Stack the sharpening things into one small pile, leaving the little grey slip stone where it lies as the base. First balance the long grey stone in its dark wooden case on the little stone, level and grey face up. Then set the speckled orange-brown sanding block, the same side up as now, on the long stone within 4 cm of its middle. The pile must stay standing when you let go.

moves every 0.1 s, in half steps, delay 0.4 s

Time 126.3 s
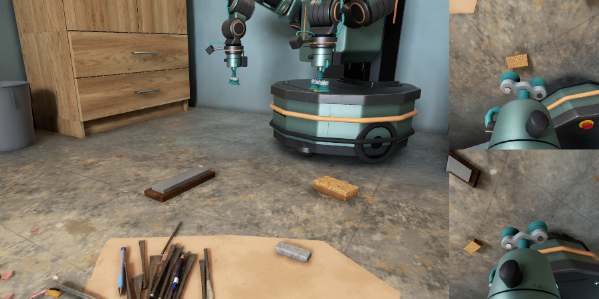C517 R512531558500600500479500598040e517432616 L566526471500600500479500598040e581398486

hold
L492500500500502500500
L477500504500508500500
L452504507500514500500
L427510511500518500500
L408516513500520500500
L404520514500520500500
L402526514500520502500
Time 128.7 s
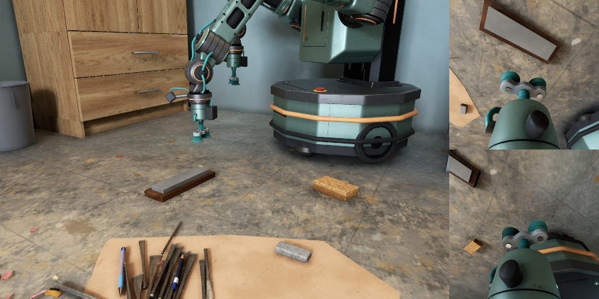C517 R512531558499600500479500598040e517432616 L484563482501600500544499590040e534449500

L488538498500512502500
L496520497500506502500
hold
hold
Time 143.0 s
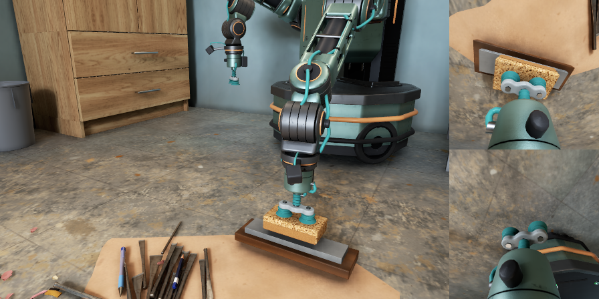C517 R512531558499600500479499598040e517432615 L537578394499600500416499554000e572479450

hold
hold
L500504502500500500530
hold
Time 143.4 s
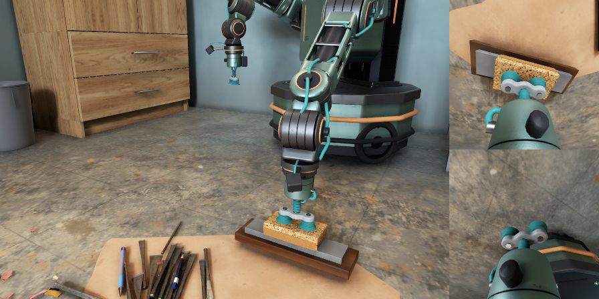C517 R512531558499600500479500598040e517432615 L537581394500600500416500554000e572483450

hold
L500504500
hold
hold
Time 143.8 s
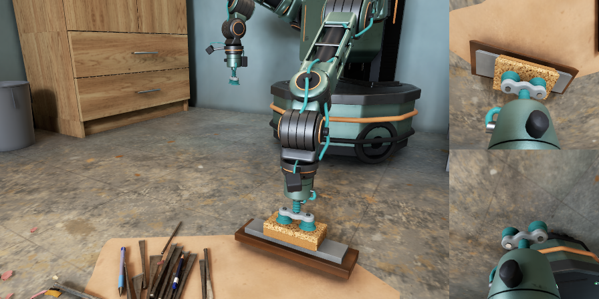C517 R512531558499600500479500598040e516432615 L537581394500600500416500554000e572483450

L500494500
L500480500
L502456502
L504428509
L509410518
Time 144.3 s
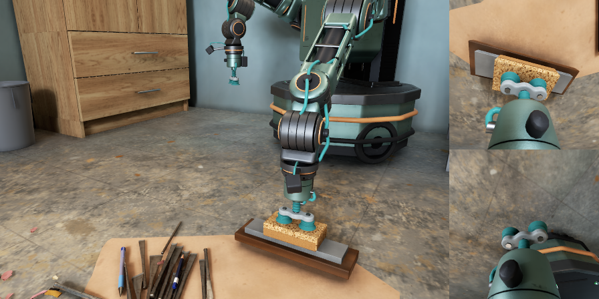C517 R512531558499600500479499598040e517432615 L537581394500600500416500554040e572483450

L517402530
L522416535
L520444532
L512474523
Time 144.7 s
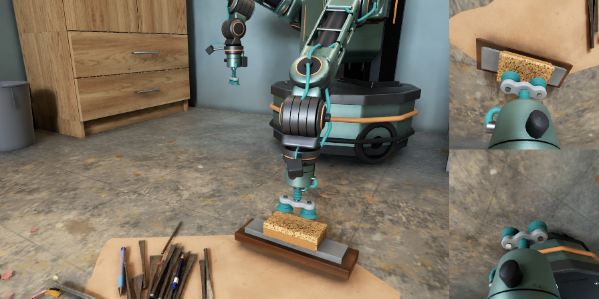C517 R512531558500600501479499598040e517432615 L537572395499600500416500554040e573471449

L504490509
hold
hold
hold
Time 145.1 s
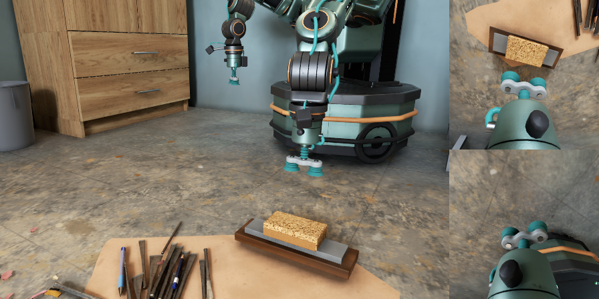C517 R512531558500600500479499598040e517432615 L542555401499600500416499554040e578449448

hold
hold
hold
hold
